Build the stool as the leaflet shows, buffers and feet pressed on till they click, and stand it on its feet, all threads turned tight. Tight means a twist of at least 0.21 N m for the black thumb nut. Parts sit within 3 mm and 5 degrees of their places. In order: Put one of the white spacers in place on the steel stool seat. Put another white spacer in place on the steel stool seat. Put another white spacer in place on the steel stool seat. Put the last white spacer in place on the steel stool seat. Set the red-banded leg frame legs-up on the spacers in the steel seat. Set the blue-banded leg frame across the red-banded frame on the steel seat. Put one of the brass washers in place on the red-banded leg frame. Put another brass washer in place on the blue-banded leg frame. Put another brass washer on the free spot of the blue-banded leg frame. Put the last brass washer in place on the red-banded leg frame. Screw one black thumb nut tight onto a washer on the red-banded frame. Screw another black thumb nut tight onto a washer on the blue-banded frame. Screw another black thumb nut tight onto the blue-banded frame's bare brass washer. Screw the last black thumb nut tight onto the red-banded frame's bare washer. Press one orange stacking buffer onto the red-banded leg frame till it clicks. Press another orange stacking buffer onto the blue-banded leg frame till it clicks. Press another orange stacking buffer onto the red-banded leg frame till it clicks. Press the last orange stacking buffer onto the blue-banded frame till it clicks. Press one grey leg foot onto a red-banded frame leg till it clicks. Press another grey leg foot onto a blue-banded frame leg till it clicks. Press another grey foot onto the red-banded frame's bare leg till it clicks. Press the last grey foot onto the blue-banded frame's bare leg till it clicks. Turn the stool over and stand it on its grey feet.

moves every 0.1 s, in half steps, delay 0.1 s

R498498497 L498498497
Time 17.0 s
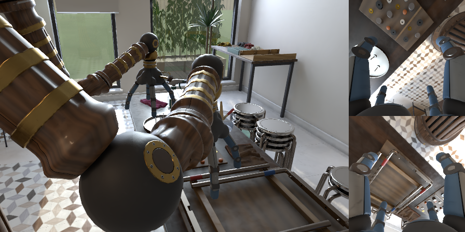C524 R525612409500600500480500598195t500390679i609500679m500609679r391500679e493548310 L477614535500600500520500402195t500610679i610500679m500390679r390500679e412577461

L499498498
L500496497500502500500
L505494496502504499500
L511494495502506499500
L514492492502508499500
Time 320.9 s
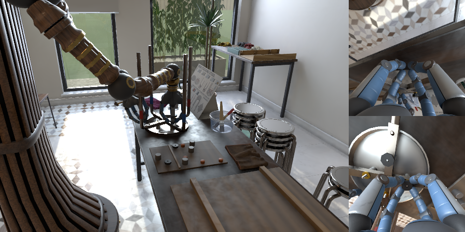C524 R502658590500600500514500401028t500476679i524500679m500524679r476499679e452580498 L457666608538592494446527580016t500518679i518500679m500482679r482500679e352566670

R499498498500414500500t500494499i505500499m500506499r494501499e524482495 Lm500501500
R499498498500404500500t500490500i512500500m500511500r489501500
R500498497500402500500t500492500m500509500r492501501
R498500497500402500500i505500501m500504500e528480495
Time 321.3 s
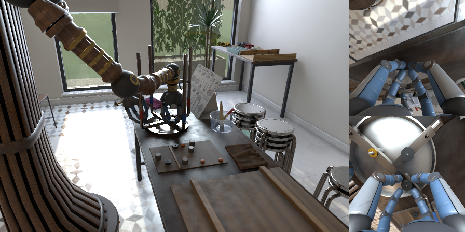C524 R502658590501600500575499434047t500467679i534500678m500533679r467500678e457577496 L457666608538592494446527580015t500518679i518500679m500483679r482500679e352566670

R499498496501402502500t500499500
R500496497501402502500 Lm500499500
R499498498500402500500e529476499 Lr499501501
R499498498500402500500
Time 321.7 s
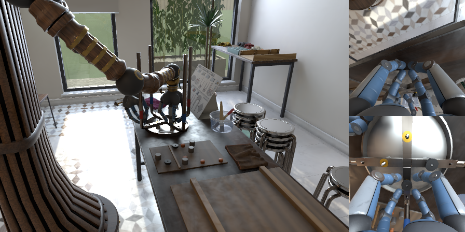C524 R502658590501600500600500495048t500466679i534500679m500534679r466500679e461574494 L457666608538592494446527580015t500518679i518500679m500483679r482501679e352566670

R500498497500402500500
R499498498500402500500e526474501 Lr498501501
R499496498501402502500
R499498498500402503500 Lr498500501
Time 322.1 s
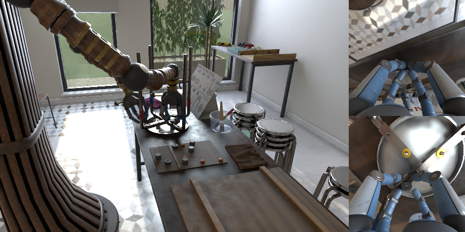C524 R502658590501600500575499566048t500466679i534500679m500534678r466500679e467569493 L457666608538592495446527580015t500518679i518500679m500482679r483500679e352566670

R499498498498402501500e523472508
R499498498500402500500
R500498497500402500500e522472504 Lm500500501r498500501
R499498496500402500500
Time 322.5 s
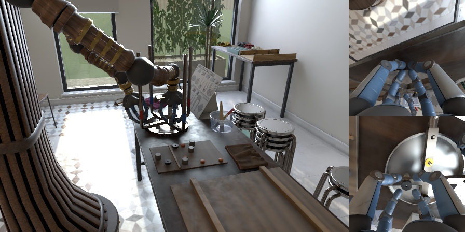C524 R502658590500600500509500600048t500466679i534500679m500534678r466500679e472564493 L456666608538592494446527580016t500518679i518500679m500482679r483500679e352566670

R498496497501402502500
R498498497501400502500e519472509 Lr498500501
R500498500500400500500
R499498498500410500500 Lr498499501
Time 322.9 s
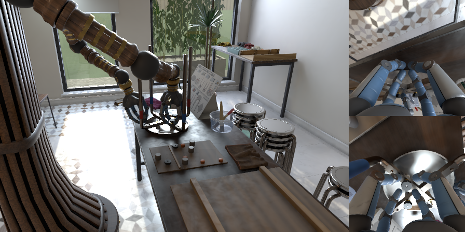C524 R502658590500600500436500577048t500466679i534500679m500534678r466500679e476558493 L456666607538592494446527580015t500518679i518500679m500483679r482501679e352566670

R499498498500446500500 Lm501499500
R500498497500482500500
hold
R498498497
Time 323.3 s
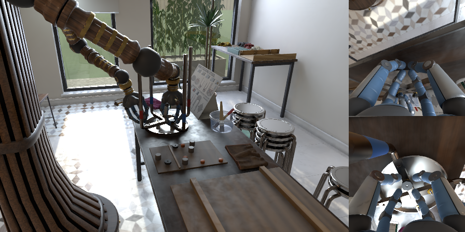C524 R502658590500600500414500551048t500466679i534500679m500534678r466500679e478555494 L456666608538592494446527580015t500518679i518500679m500482679r482500679e352566670

Rt500503500i498500500m500498500r503500500 Lm501499501
R499498498500504500500t500508500i492500500m500492500r508500500
R499500498500510500500t500512500i489500500m500489500r512500500 Lr498499501
R499500498500520500500t500511500i488500500m500488500r511500500
R499498498500532500500t500503499i496500498m500496498r505500498
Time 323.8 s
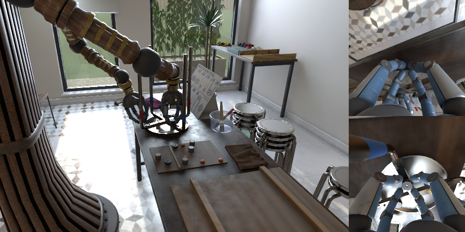C524 R502658590500600500416500554034t500474679i528500679m500528679r473500679e478555494 L456666608538592494446527580015t500518679i518500679m500483679r482500679e352566670

R497498500502560499500t500506496i491500495m500491495r510500494e470542499
R496498498502586499500t500511493i484500490m500484490r517499490e454562498
R498498497500598500500t500514492i480501489m500483490r518499490
R498498497500602500500i482501490m500484491
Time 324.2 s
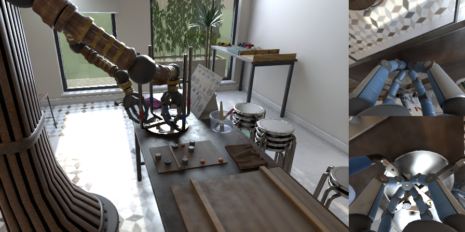C524 R502658590499600500456500590024t500478678i523499677m500522677r479500677e470565493 L456666608538592494446527580015t500518679i518500679m500483679r482500679e352566671

R498498497499602498500 Lm501498501
R496496498499600498500t500512493 Lr498498502
R497496500500600500500e480518510
R497498500500600500500
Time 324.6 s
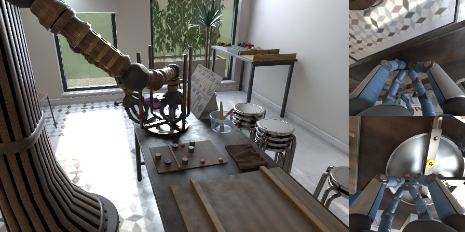C524 R502658590500600500523500597024t500478678i523500677m500522677r479500677e466570493 L456666608538592494446527579015t500518679i518500679m500483679r482500679e352566671

R497496500500600500500
R497496500502600499500e477518509 Lr497499501
R497496500500600497500
R497496500500602500500
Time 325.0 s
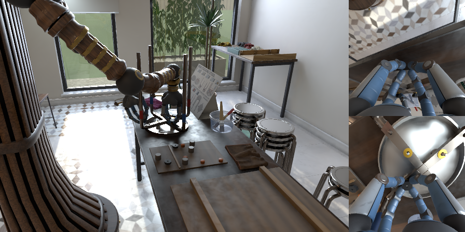C524 R502658590500600500585500553024t500478678i523500677m500522677r479500677e460574495 L456666608538592495446527580015t500518679i518500679m500482679r483500679e352566671

R497496500500602500500e481512514 Lr497499501
R497496500500600500500
R498496501502600499500
R498496501500600497500
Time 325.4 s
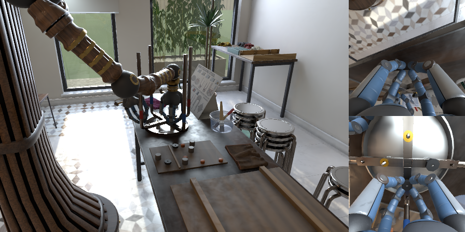C524 R502658590499600500597501477024t500478678i523500677m500522677r479500677e455578497 L456666608538592494446527579015t500518679i518500679m500482679r482500679e352566671

R499496498499600498500e483508514
R500496500500600500500
R500496500502600499500
R499496498500600497500
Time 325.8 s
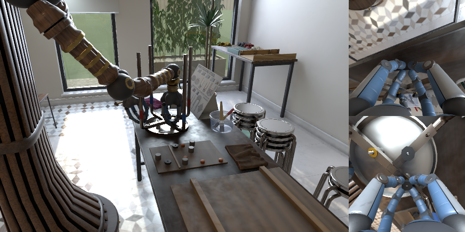C524 R502658590499600500544500410024t500478677i523500677m500522677r479500677e448582500 L456666608538592494446527579015t500518679i518500679m500482679r482500679e352566671

R499496498499592498500e488502514 Lm502498501
R499496498500556500500m501484492r517498490
R499496498500518500500
hold
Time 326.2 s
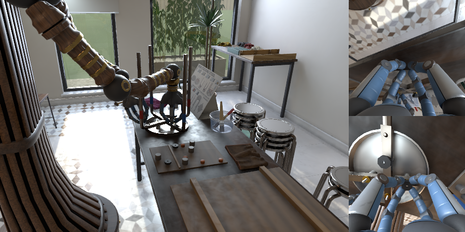C524 R502658590500600500492500400024t500478677i523500677m500522677r479500677e446583502 L456666608538592494446527579015t500518679i518500679m500482679r482500679e352566671

Lr498499502
hold
R500496497502500499500
R500496497502498499500t500506497i491500496m501492496r509499496
R499496498500494500500t500500499i500500501m500499500r501500500
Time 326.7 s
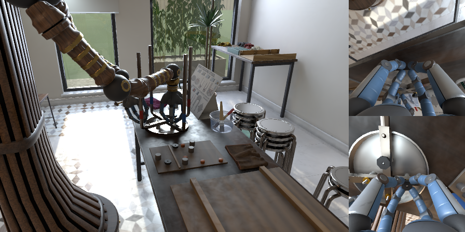C524 R502658590500600500491500400024t500478677i523500677m500522677r479500677e446583501 L456666608538592494446527580016t500518679i518500679m501482679r483499679e352566671

R499496498500486500500t500499500i501500500m500501500r499500500
R499498498500476500500t500499500i501500500m500501500r499500500 Lm500499501r497500501
R499498498500456500500t500498500i502499499m501502499r498500499
R499498498500426500500t500497500i502499499m501502499r498500499
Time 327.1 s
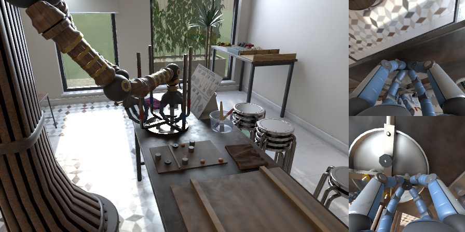C524 R502658590500600500503500400028t500476678i525500678m499524678r477499678e447583501 L456666608538592495446527580016t500518679i518500679m501482679r483499679e352566671

R499498498500406500500t500492500i509500500m501509500r490501500e525486490
R500498497500400500500i510500501m501510501r489501501
R500498497501398502500t500495501i506500501r492500501 Lm500498501
R499500498501400502500t500498501m500503501r497500501
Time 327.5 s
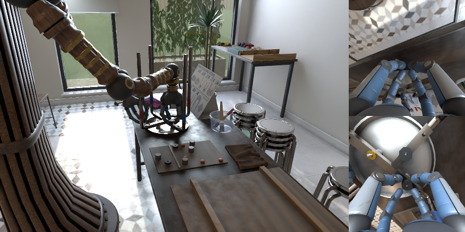C524 R502658590501600499564499423043t500469678i532500678m500531678r469500678e451581499 L456666608538592494446527580015t500518679i518500679m501482679r482500679e352566671

R500498497500400500500m500500501e527482490
R498498497500400500500t500499500
R500498497501400502500
R499498498500400503500e529476496 Lm499498501
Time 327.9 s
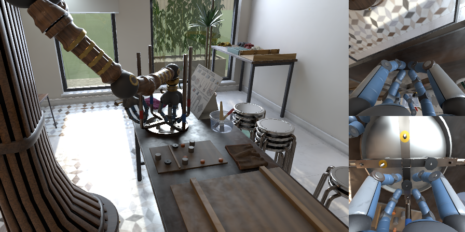C524 R502658590501600500600499491048t500467679i534500678m500534679r466500679e456578496 L456666608538592494446527580015t500518679i518500679m500482679r482500679e352566671

R499498498500400500500
R499498498500400500500 Lr498500501
R498498497500400503500e528474497
R499498498501400502500
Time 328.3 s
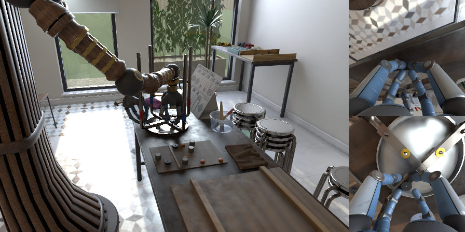C524 R502658590501600500571500571048t500466679i534500678m500534679r466500679e463573494 L456666608538592494446527580015t500518679i518500679m500482679r482500679e352566671

R500498497500400500500
R499498496500400500500e526474501
R499496498500402500500
R499498498500402500500
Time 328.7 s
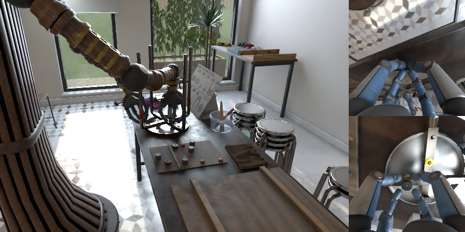C524 R502658590500600500510500600048t500466679i534500678m500534679r466500679e467569493 L456666608538592494446527580015t500518679i518500679m500482679r482500679e352566671

R499498498501400502500e525472504
R500498497500400500500 Lr499500501
R500498497500400500500
R498498497498424501500
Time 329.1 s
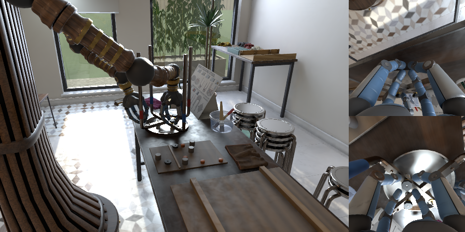C524 R502658590500600500437500578048t500466679i534500678m500534679r466500679e472563493 L456666608538592494446527580015t500518679i518500679m500482679r482500679e352566671

R499498498500464500500
hold
Lm498498500
hold
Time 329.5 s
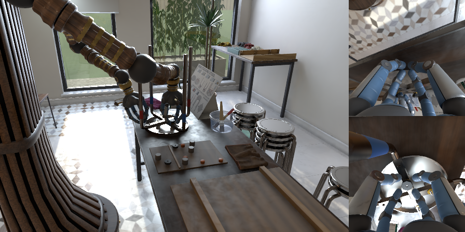C524 R502658590500600500414500551048t500466679i534500678m500534679r466500679e474561493 L456666608538592494446527580015t500518679i518500679m500482679r482500679e352566671

R498498497500504500500t500505500i495500500m500494500r506500500
R498498497500506500500t500511500i490500500m500488500r511500500 Lm500499501
R499500498500514500500t500512500i489500500m500487500r512500500
R499500498500524500500t500502500i498500500m500497499r502500499e499500506
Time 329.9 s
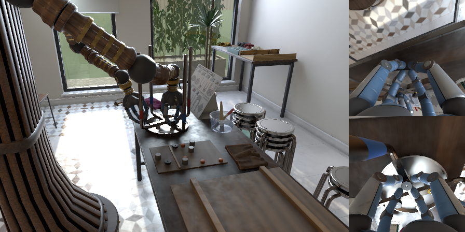C524 R502658590500600500416500554033t500474679i528500679m500527680r473500679e474561493 L456666608538592495446527580016t500518679i518500679m499481679r482500679e352566671

R499498498500544500500t500503498i494500497m500493496r507500496
R499498498500574500500t500509494i487500493m500486492r514500492 Lm501499501
R499498498500592500500t500514492i480500489m500479488r521500489
R498498497500596500500i482501490r519499490e481520504 Lm501500501
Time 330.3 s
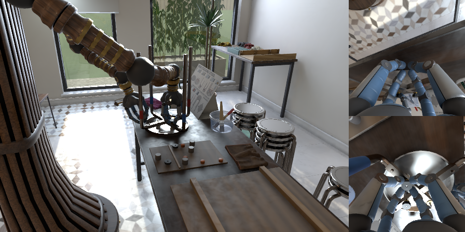C524 R502658590500600500448500585025t500477677i522499677m501521677r478501677e472564493 L456666608538592494446527580016t500518679i518500679m499482679r482500679e352566671

R498498497502598499500m499482490 Lm502500500
R498496497502598499500t500512494i483501491
R498496497500598500500e480516510 Lr498500501
R499496498500598500500
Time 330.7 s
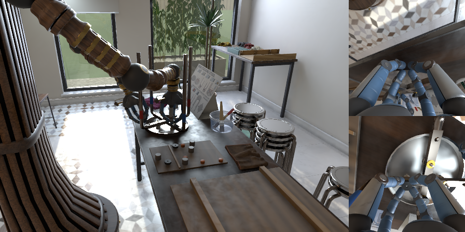C524 R502658590500600500521500598024t500478677i522500677m501521677r479501677e467569493 L457666608538592494446527580015t500518679i518500679m500482679r483500679e352566671

R497496500500600500500
R496496498500602500500 Lm501499501
R496496498500602500500e479516512
R497496500499602498500
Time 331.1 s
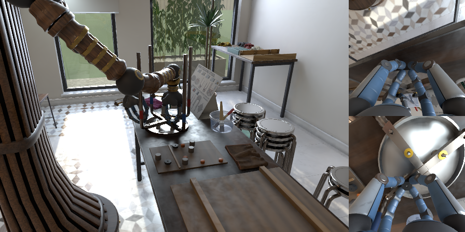C524 R502658590499600500589500546024t500478677i522500677m501521677r479501677e460575495 L457666608538592494446527580015t500518679i518500679m500483679r483500679e352566670

R497496500499602498500
R497496500502602499500
R497496500502602499500e481512511
R497496500500602500500
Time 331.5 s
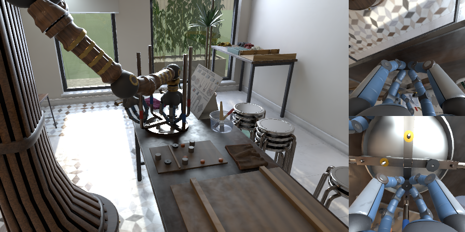C524 R502658590500600500595500469024t500478677i522500677m501521677r479501677e454579497 L456666608538592494446527580015t500518679i518500679m500483679r482500679e352566670

R497496500500602500500
R497496500499602498500 Lm501498501
R497496500499600498500e483508514
R497496500502600499500m498482490r518498490 Lm500498501
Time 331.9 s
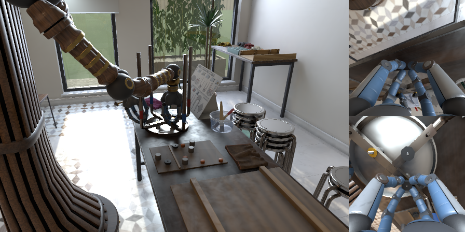C524 R502658590500600499553500415024t500478677i522500677m501521677r479501677e450581499 L456666608538592494446527580015t500518679i518500679m500483679r482500679e352566670

R499496498502600499500
R499496498499588498500 Lr497500501
R497496500499550498500
R500496500500516500500
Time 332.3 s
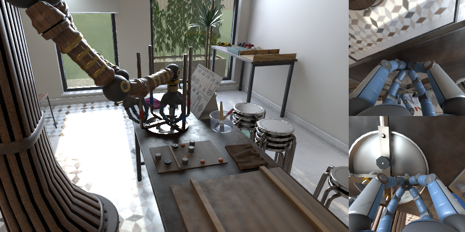C524 R502658590500600500487500401024t500478677i522500677m501521677r479500677e446583502 L456666608538592494446527580015t500518679i518500679m500483679r482500679e352566671

hold
R499496498 Lm501497501
Rt500508496i488501494m498487493r513498493 Lr498500501
R499496498500494500500t500502499i496500498m500496498r504500498
R499496498500488500500t500499500i501500500m500501500r499500500e512492499 Lr498500502
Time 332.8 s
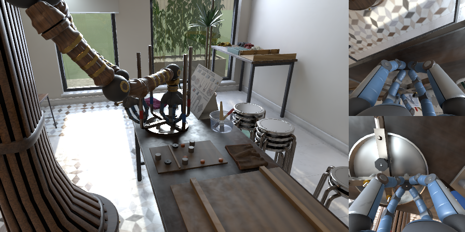C524 R502658590500600500484500401024t500478677i522500677m500521677r478500677e445584502 L456666608538592494446527580015t500518679i518500679m500482679r482500679e352566671

R499496498502480499500t500499500i501500500m500501500r499500500
R499498498502466499500t500498500i502499500m500501500r499500500
R499498498500438500500t500498499m501501499r498500499
R499498498500414500500t500494500i507499500m501507500r493500500
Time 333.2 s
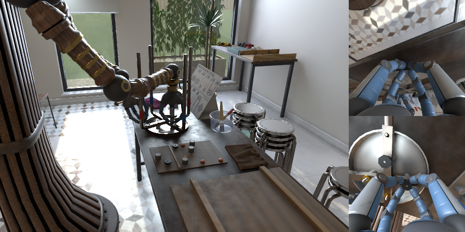C524 R502658590500600500508500400030t500475678i525500678m500524678r476500678e447583501 L456666608538592494446527580016t500518679i518500679m500481679r482500679e352566671

R499500498500402500500t500493501i509500501m501509500r490500501e526484491 Lm500499501r498501501
R500498497500400500500t500494501i507500501m500509500r492500501
R499498496500398500500t500496501m500504501r496500501
R498498497501398502500 Lm500499501
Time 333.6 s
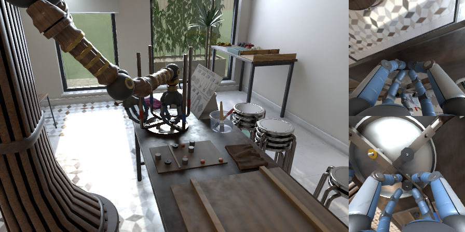C524 R502658590501600500574499433046t500468678i533500678m500534678r467500678e452580498 L456666608538592494446527580016t500518679i518500679m500482679r482500679e352566670

R500498497501398502500e531480492
R499498498500398500500
R500498497500400500500
R499498498498400501500e529476496
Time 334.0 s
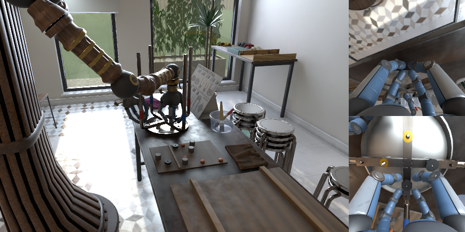C524 R502658590501600500600499496048t500467679i533500678m500534679r466500679e456578496 L456666608538592494446527580016t500518679i518500679m500482679r482500679e352566670

R499498498500398500500
R499498498501398502500
R500498497500398503500
R499498498500398500500e529472499 Lm500499500
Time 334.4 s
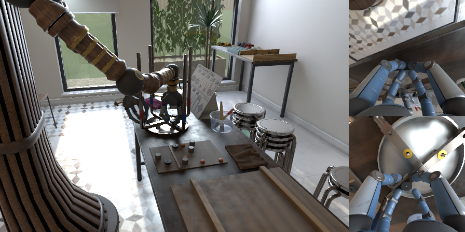C524 R502658590500600500566500575048t500467679i533500678m500534679r466500679e463572494 L456666608538592494446527580016t500518679i518500679m500482679r482500679e352566671

R499498498500400500500 Lr498500501
R499498496500402500500
R498498497501402502500
R499496498501402502500e528470505
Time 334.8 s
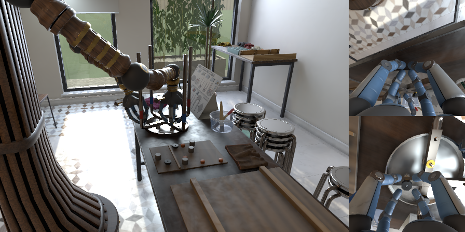C524 R502658590500600500494500600048t500467679i533500678m500534679r466500679e468567493 L456666608538592494446527580016t500518679i518500679m500482679r482500679e352566671

R499498498500404500500 Lm499500501
R500498497500404500500
R499498498500404500500e526466509
R499498498500434500500
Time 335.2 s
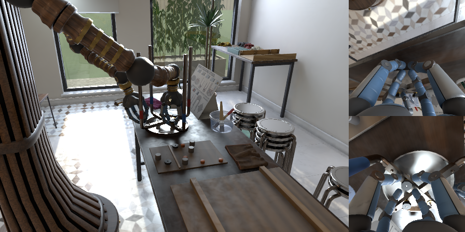C524 R502658590500600500433500575048t500467679i533500678m500534679r466500679e472563493 L456666607538592494446527580015t500518679i518500679m500482679r482500679e352566670

R500496497500474500500
hold
hold
R499500498500504500500t500501500m500499500 Lm500499500r499499501
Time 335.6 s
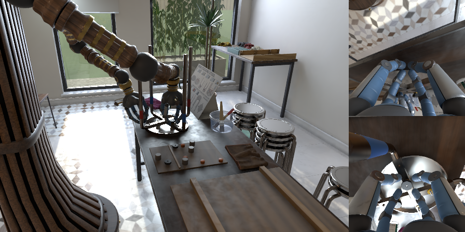C524 R502658590500600500414500551048t500467679i533500678m500534679r466500679e475559493 L456666607538592494446527580015t500518679i518500679m500482679r482500679e352566671

R499500498500510500500t500507500i494500500m500493500r506500500
R499498498500520500500t500512500i489500500m500488500r511500500
R499498498500532500500t500512500i489500500m500488500r512500500
R498498497500558500500t500503498i496500498m500495498r504500498e475530503 Lm499500500
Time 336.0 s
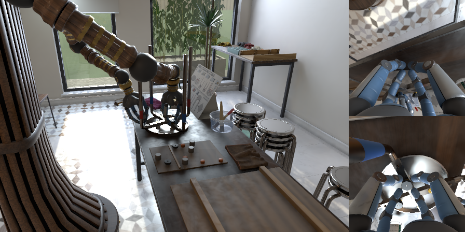C524 R502658590500600500421500561031t500475679i527500679m500526679r473500679e474561493 L456666608538592494446527580016t500518679i518500679m500482679r482500679e352566671

R498498497500584500500t500508494i489500493m500488492r511500493
R498500497500596500500t500515490i478501486m499478485r521500486
R499498498502598499500t500519489i475501484m499474483r526499483
R499496498500598497500r525499485
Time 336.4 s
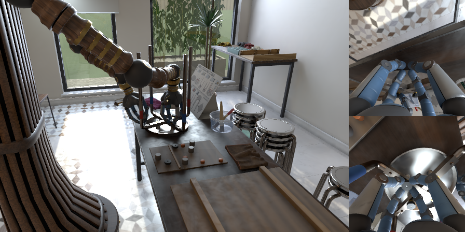C524 R502658590499600500473500596024t500478677i522500676m501522677r478501676e467568493 L456666608538592494446527580016t500518679i518500679m500482679r482500679e352566671

R499496498500598500500i476500486m498475485e480516510
R499496498500598500500 Lr498500500
R499496498500600500500 Lm500501500
R499496498500602500500e480518510
